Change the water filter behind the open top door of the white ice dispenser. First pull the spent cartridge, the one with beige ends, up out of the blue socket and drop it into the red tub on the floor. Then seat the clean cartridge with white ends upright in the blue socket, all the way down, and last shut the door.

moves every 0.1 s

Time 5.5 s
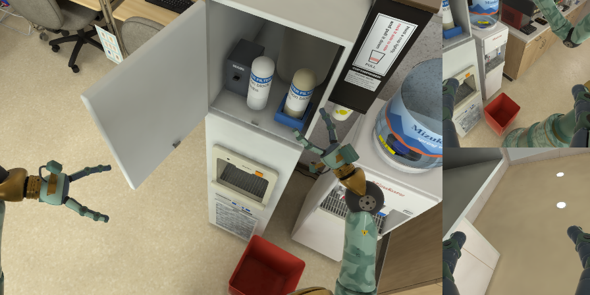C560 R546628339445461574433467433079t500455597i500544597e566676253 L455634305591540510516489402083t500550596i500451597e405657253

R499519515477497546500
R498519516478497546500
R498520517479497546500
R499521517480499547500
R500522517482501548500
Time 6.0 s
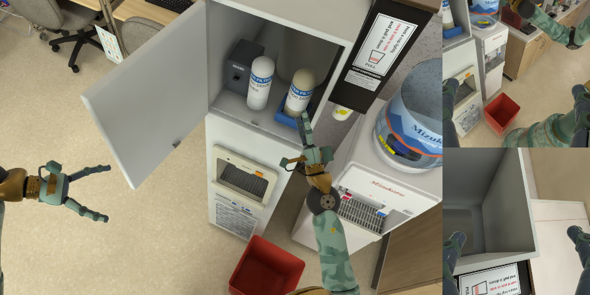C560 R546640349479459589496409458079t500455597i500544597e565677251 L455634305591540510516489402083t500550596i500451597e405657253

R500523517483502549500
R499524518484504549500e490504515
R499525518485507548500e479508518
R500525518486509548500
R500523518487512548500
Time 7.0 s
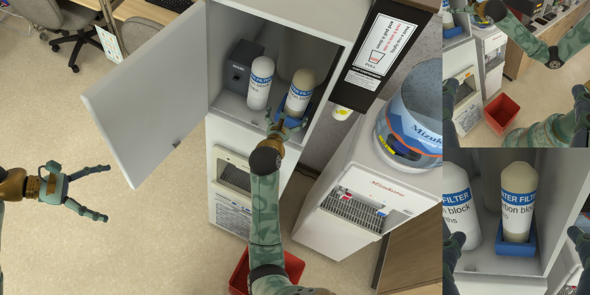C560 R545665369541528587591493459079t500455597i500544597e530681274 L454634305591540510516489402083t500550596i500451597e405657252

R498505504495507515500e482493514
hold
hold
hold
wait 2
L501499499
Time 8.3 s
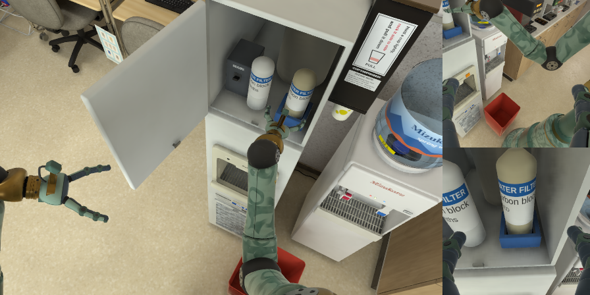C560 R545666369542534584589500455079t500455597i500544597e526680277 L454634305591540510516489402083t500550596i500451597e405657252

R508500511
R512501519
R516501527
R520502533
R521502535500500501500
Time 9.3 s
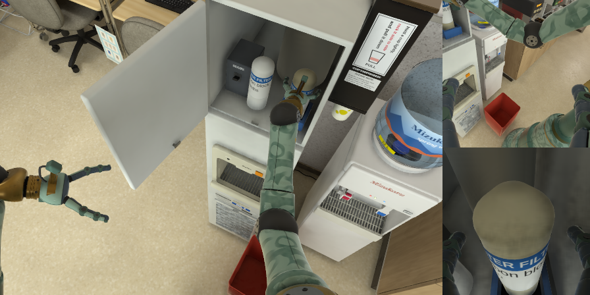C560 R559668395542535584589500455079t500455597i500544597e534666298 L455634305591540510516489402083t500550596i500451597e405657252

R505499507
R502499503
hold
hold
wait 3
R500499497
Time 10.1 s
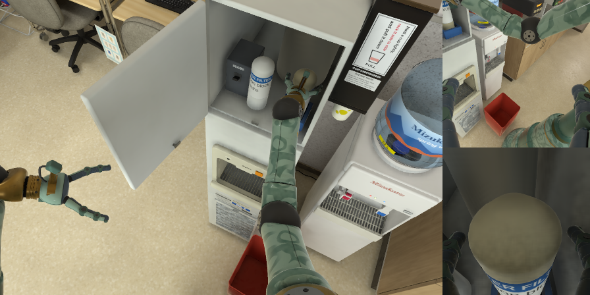C560 R561668398542535584589500455079t500455597i500544597e535664300 L455634305591540510516489402083t500550596i500451597e405657252

hold
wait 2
Rt500506500i500495500
hold
Ri500495500
Rt500502500i500495500
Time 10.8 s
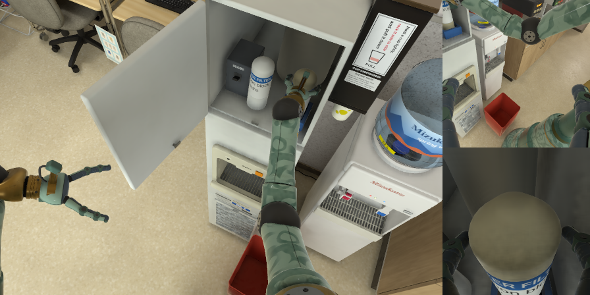C560 R561668398542535584589500455068t500460597i500539597e535664300 L455634305591540510516489402083t500550596i500451597e405657252

Rt500502500i500495500
Rt500499500i500495500
Rt500496500i500495500
Rt500496500i500495500
Ri500495500
Rt500508500i500491500
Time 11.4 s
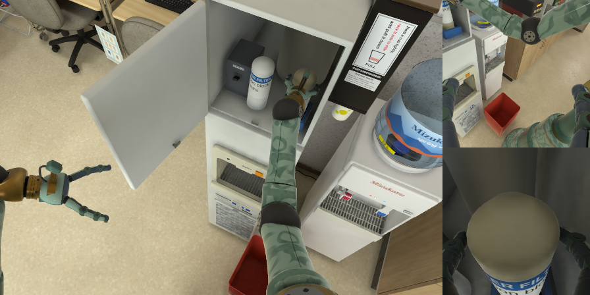C560 R561668398542535584589500455064t500458597i500533597e535664300 L455634305591540510516489402083t500550596i500451597e405657252

Rt500518500i500478497
Rt500527498i500467492
Rt500526497i500464489
Rt500527495i500462486
R500494498t500527495
R500487498
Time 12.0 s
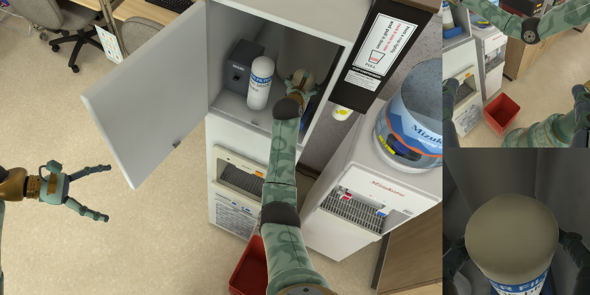C560 R561667398542535584589500455055t500464596i500530597e535664300 L455634305591540510516489402083t500550596i500451597e405657252

R500476498i500463487e503494505
R500468497
R497467490
R490473477
R483483465
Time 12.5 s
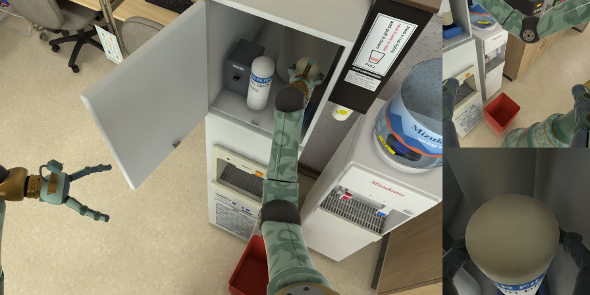C560 R559654394542535584589500455055t500465596i500530597e534664300 L455634305591540510516489402083t500550596i500451597e405657252

R479492456
R477499452e488524471
R478503451499500500500
R483512454497499501500
R490526460494497502500
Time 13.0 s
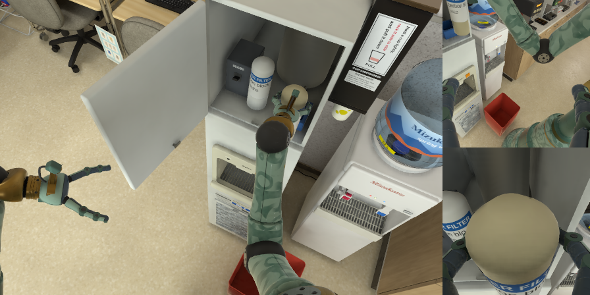C560 R547655370541537583590500456055t500465596i500530597e528677283 L455634305591540510516489402083t500550596i500451597e405657252

R498537468491496502500
R505544476489495503500e510512472
R509547482488495503500e515509476
R510548484488495503500
R510548483488495504500
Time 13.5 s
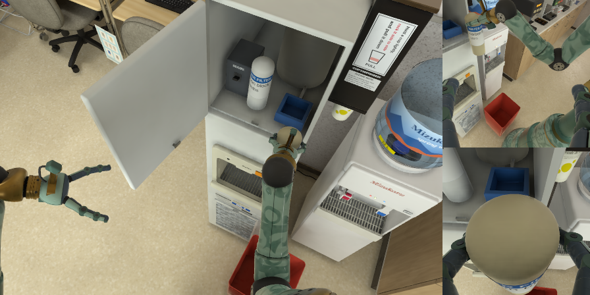C560 R549679357531555577593496465055t500465596i500530597e532683267 L455634305591540510516489402083t500550596i500451597e405657252

R509547482488494504500
R509546482489495503500
R509547481489495503500e514501484
R509547480490495503500e515501485
R509546480490495503500e512500488
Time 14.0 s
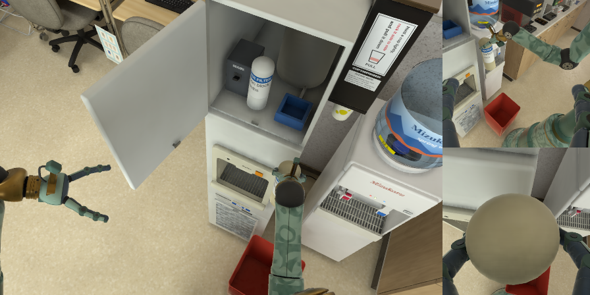C560 R554707347520572567597496475055t500465596i500530597e539685256 L455634305591540510516489402083t500550596i500451597e405657252

R508546480490496502500e510500490
R507546479491496502500e510499492
R507546478491496503500
R507545477491496503500
R507545476492496502500
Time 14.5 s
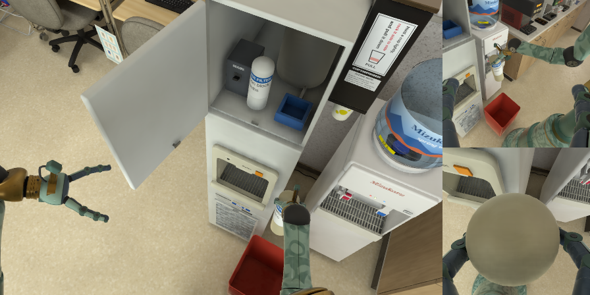C560 R557733336511583554599497483055t500465596i500531597e544684251 L455634305591540510516489402083t500550596i500451597e405657252

R507545476492497502500
R507545476492497502500
R506545477492496502500
R506541479493497502500
R506534481494497502500
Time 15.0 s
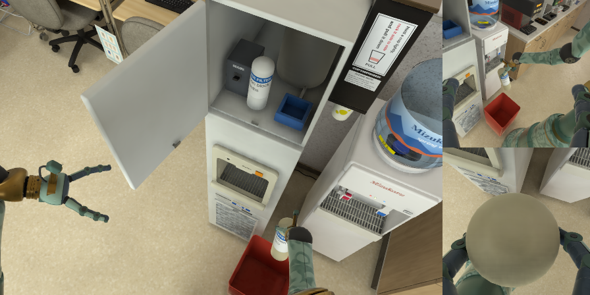C560 R561759324505591542599499490055t500465596i500531597e548683255 L455634305591540510516489402083t500550596i500451597e405657253

R504524485496498501500
R502515490497499501500
R501507495
hold
hold
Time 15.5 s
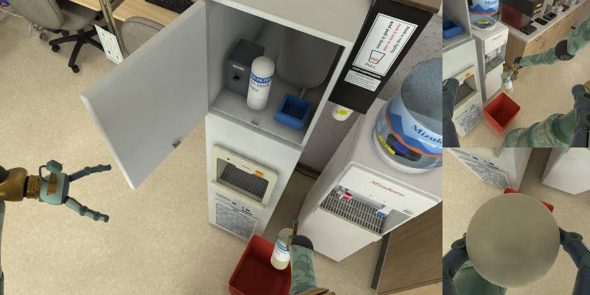C560 R562767320503592538600500492055t500465596i500531597e549683260 L455634305591540510516489402083t500550596i500451597e405657253

hold
R500498498499500500500
hold
R500499499 L500500498
R500502499e501503501 L500502498e500503501
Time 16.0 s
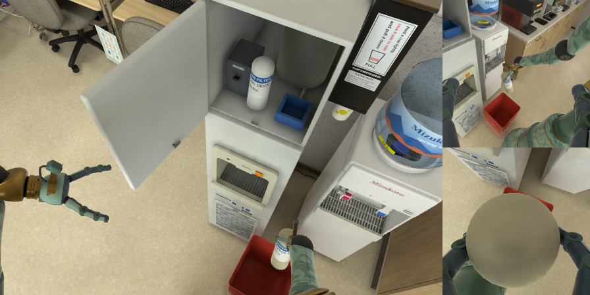C560 R562767320503593537600500492055t500465596i500531597e549683260 L455634305591540510516489402083t500550596i500451597e405657252

R500505499e501507500 L500506499e500506501
R501508499e499510500 L500509499e499508501
R501510499e498513500 L500512498e499511500
R500514499e498516500 L500515498e500515501
R500517499e498519500 L500518498e500518501
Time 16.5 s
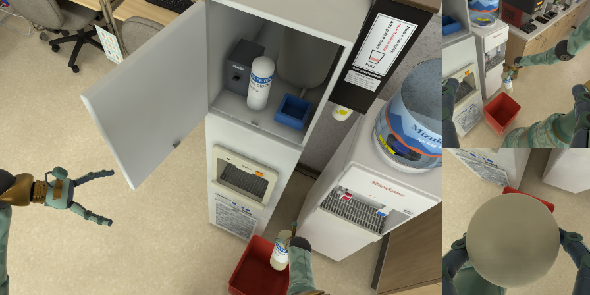C560 R562773320503593537600500492055t500465596i500531597e549689260 L455640305591540510516489402083t500550596i500451597e405662252

R500520499e498521501 L500520498e500520500
R500522499e498521504 L500523498e500521499
R500525499e498520508 L500526499e500523498
R500523499e499520506 L500525499e500522499
R501520499e499520501 L500521498e500520500
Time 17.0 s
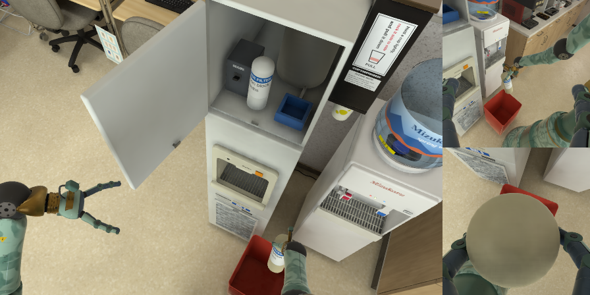C560 R562786320503593537600500492055t500465596i500531597e548700262 L455653305591540510516489402083t500550596i500451597e405674251

R501518499e499521499 L500518498e500520501
R500519499e499521501 L500520498e500520501
R500519498e499521500 L500520498e500520501
R500519499e499521500 L500519499e500520501
R500519499e499521501 L500520499e500520501
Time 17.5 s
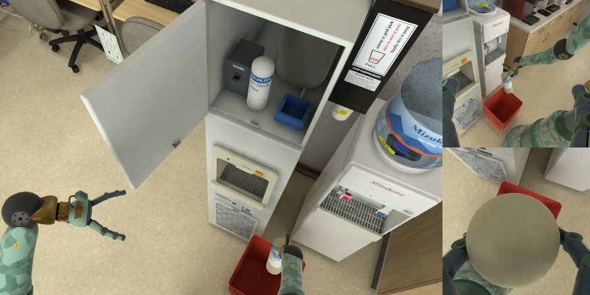C560 R562796320503593537600500492055t500465596i500531597e547712262 L455663305591540510516489402083t500550596i500451597e404686251

R500519499e499521500 L500520498e500520501
R500519499e499521500 L500520498e500521501
R500519499e499521499 L500519499e500520501
R500520499e499521501 L500520499e500521501
R500519499e499521500 L500520498e500521501
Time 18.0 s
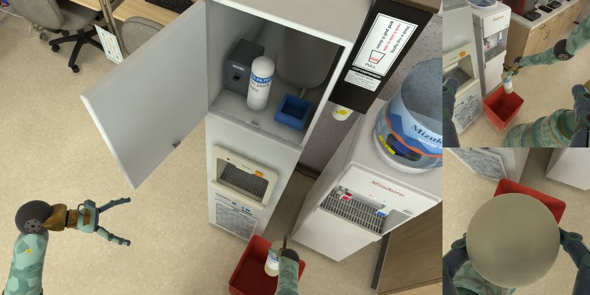C560 R562809319503593537600500492055t500465596i500531597e547723262 L455676305591540510516489402083t500550596i500451597e404697251

R500520499e499521501 L501521498e500521500
R500520498e499521500 L500521499e500521501
R500518499e499521499 L500520499e500520501
R500518499e499521499 L500519499e500520501
R501520499e500520501 L500520498e500521501
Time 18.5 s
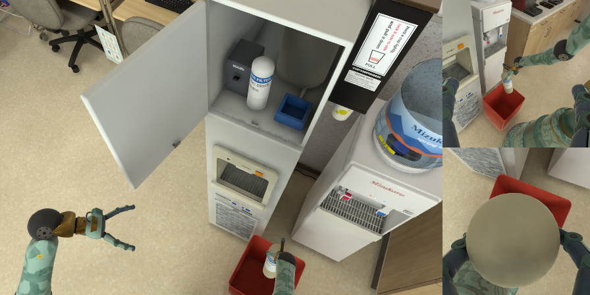C560 R562821319503593537600500492055t500465596i500531597e546735262 L455688305591540510516489402083t500550596i500451597e404709251

R501519499e500521501 L500520498e500521501
R500519500e499520502 L500521499e500521501
R500519499e499520501 L500520499e499520501
R501518499e499521499 L500519499e499520501
R500519499e499521500 L500519498e500520501
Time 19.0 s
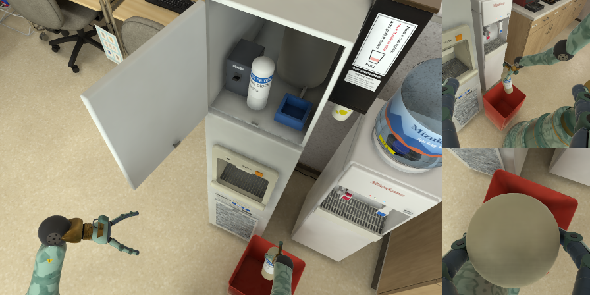C560 R562832319503593537600500492055t500465596i500531597e546746262 L455699305591540510516489402083t500550596i500451597e403720252

R500518499e499521500 L501519498e500520502
R500518499e499520500 L501519499e500520501
R500519499e499520501 L500520499e500520501
R500519500e499520501 L500520498e499520501
R500519499e499521500 L500519498e499520501
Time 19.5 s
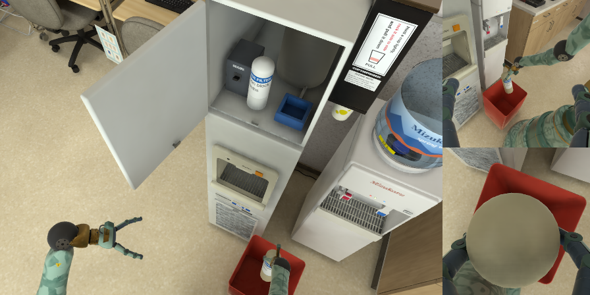C560 R562843319503593537600500492055t500465596i500531597e546758262 L455710305591540510516489402083t500550596i500451597e403731252

R501518499e499521499 L500518499e499520502
R501518499e499521499 L500519499e500521502
R500520499e499521501 L500521499e500521501
R500519499e499521500 L500520498e499521501
R500519500e499521500 L500520498e499521501
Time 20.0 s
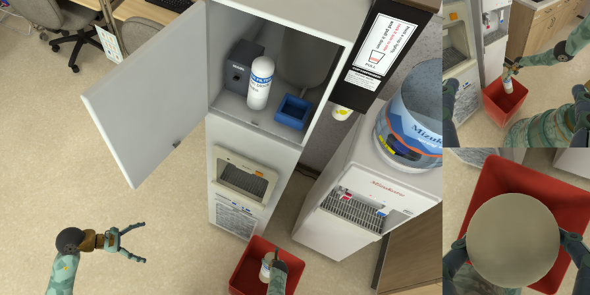C560 R562854319503593537600500492055t500465596i500531597e545769262 L455721305591540510516489402083t500550596i500451597e402743252

R500520499e498521501 L500521499e499521501
R500519499e498521500 L500520499e499521502
R500516499e498522496 L500517498e499520503
R500513499e498522493 L500513498e498518505
R500509500e498517495 L500510499e499514504
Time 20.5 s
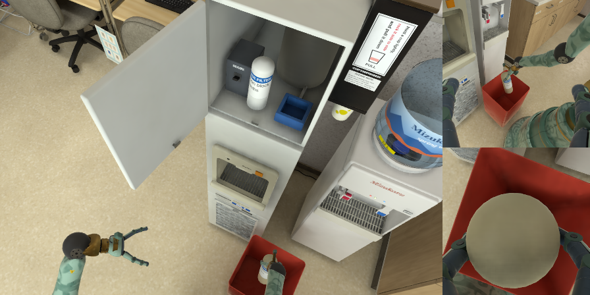C560 R562865319503593537600500492055t500465596i500531597e544781260 L455732305591540510516489402083t500550596i500451597e402754253

R500506500e498510500 L501507499e500509502
R500503499e498504503 L501504499e500505500
R500501499e499501502 L500502499
hold
hold
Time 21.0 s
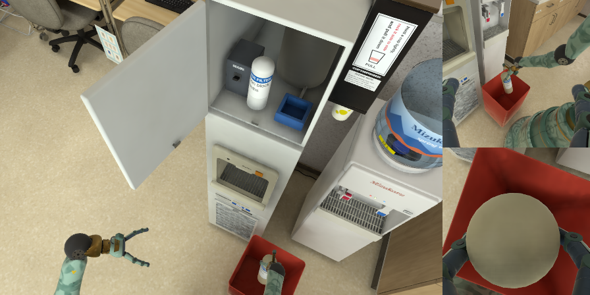C560 R562867320503593537600500492055t500465596i500531597e544784260 L455734305591540510516489402083t500550596i500451597e402756253

R500500499t500525497i500466489
Rt500511500i500483498
Rt500499500i500501500
Rt500497500i500502500
Rt500496500i500504500
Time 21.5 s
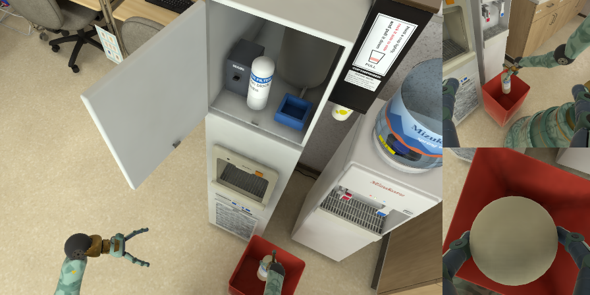C560 R562867320503593537600500492059t500463596i500532597e544784261 L455734305591540510516489402083t500550596i500451597e402756253

Rt500490499i500512500
Rt500491500i500512500
Rt500495500
hold
hold
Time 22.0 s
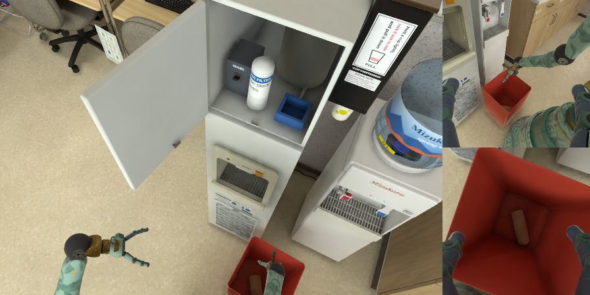C560 R562867319503593537600500492079t500454596i500544597e544784260 L455734305591540510516489402083t500550596i500451597e402756253

hold
R497495503
R493488508
R489478514502500500500
R485469521504500499500
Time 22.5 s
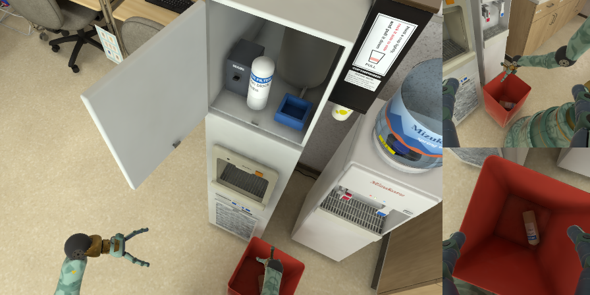C560 R559862323503592538600500492079t500455596i500545597e541785259 L455734305591540510516489402083t500550596i500451597e402756253

R485462525507500499500
R487457527510501499500
R488456528512501499500
R489456528512501499500
R489455527512501499500
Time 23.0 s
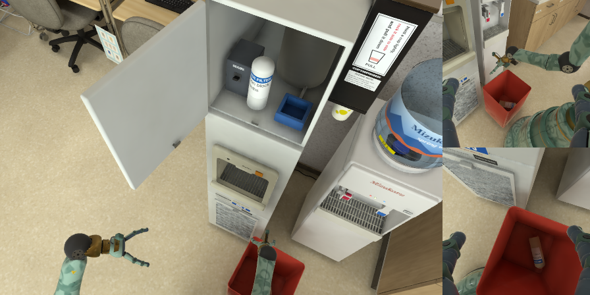C560 R552839339506584554600499490079t500455596i500545597e534785257 L455734305591540510516489402083t500550596i500451597e402756253

R488454525512501499500
R488453522512501499500
R487452519512501498500
R487451517512501498500
R486450515511501499500e489499507
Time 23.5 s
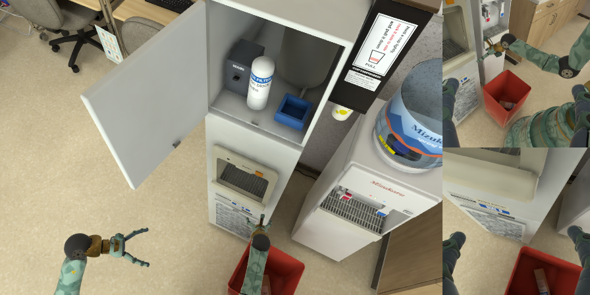C560 R545813351509570571599499488079t500455596i500545597e526785259 L454734305591540510516489402083t500550596i500451597e402756253

R485450512510501499500
R485449509510501499500
R485449507510501499500
R485449506510500499500
R485449504510500499500e488496512
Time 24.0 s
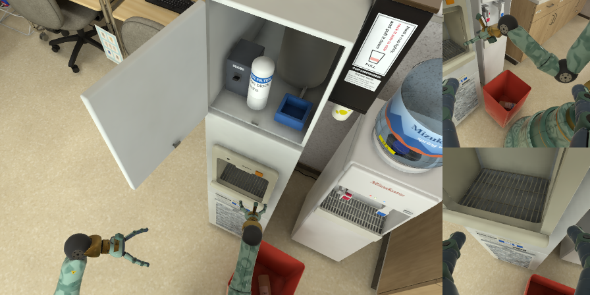C560 R536785357512555583599499487079t500455596i500545597e519784263 L454734305591540510516489402083t500550596i500451597e402756253

R485448503510501499500e497498514
R485448503509501499500e500497517
R486449503509501499500e494494520
R487454502509501499500
R488461502507500499500
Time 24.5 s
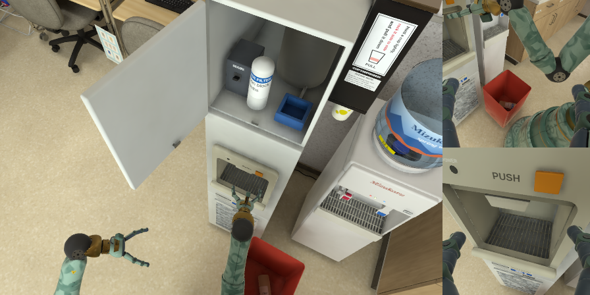C560 R528757359514539591599499485079t500455596i500545597e515781272 L454734305591540510516489402083t500550596i500451597e402756253

R492472501505500500500
R496483500503500500500
R499491500502500500500
R500497500
hold
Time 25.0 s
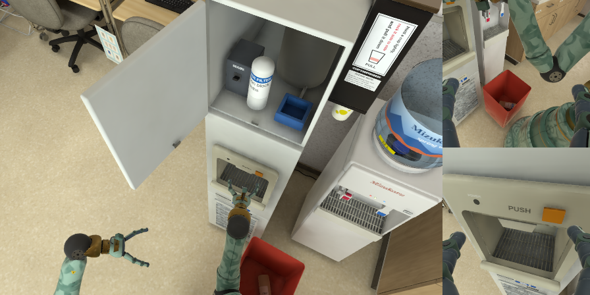C560 R525749359515534593599500485079t500455596i500545597e513779276 L454734305591540510516489402083t500550596i500451597e402756253

R501500499
hold
hold
hold
R502500500
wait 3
R501498499 L501498499
R501495499e501496501 L501495498e500495500
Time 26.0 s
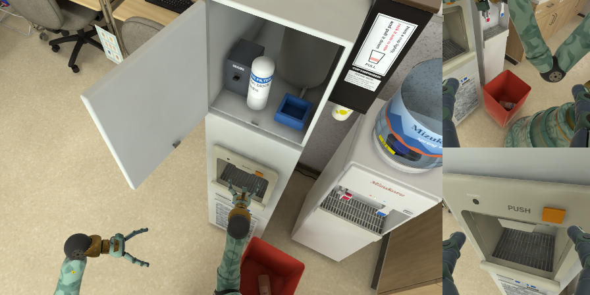C560 R526749360514534593599500485079t500455596i500545597e513779276 L454734305591540510516489402083t500550596i500451597e401756253

R501491499e502491501 L501491498e500491500
R501487499e501487500 L501488499e501487500
R501484499e500483500 L502484499e501484500
R501481499e500480500 L502481499e501480500
R501478499e500478501 L501477499e501478501
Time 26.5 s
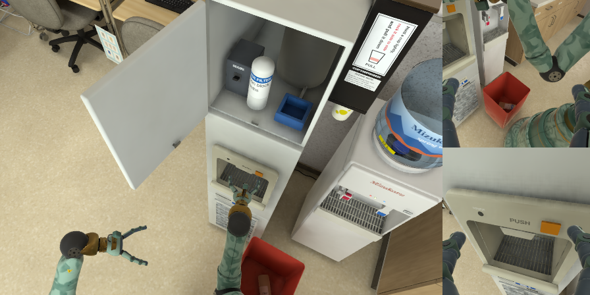C560 R526741360514534593599500485079t500455596i500545597e513772276 L455726304591540510516489402083t500550596i500451597e401748253

R501474499e499477503 L501474499e501477502
R501474499e499477504 L501474499e501477502
R501478499e500478501 L501478499e501478501
R501479499e500478500 L501479499e501478500
R501479499e500478500 L501479499e501478500
